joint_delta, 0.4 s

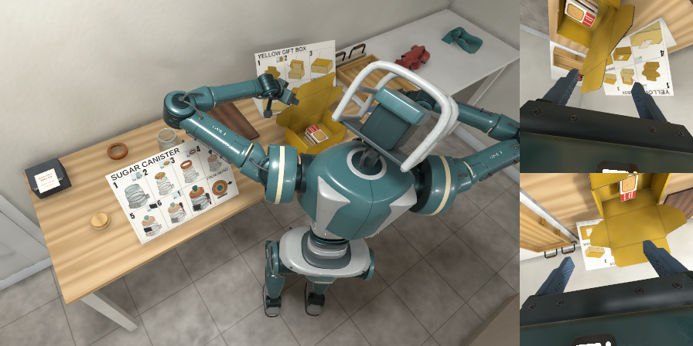R joints 122 66 -115 128 79 -46 35, 466 -174 331, 58 41 -70, -56 83 1, 110. L joints 131 65 -126 128 -101 42 -144, 470 180 329, 59 -40 -70, 56 83 0, 85. Torso joints 449. Base. Camera -472 294 1159, 57 -3 -82, 5 -100 7

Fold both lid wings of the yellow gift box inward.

R500499500500499500502500 L500500500500501500499500 B512437569
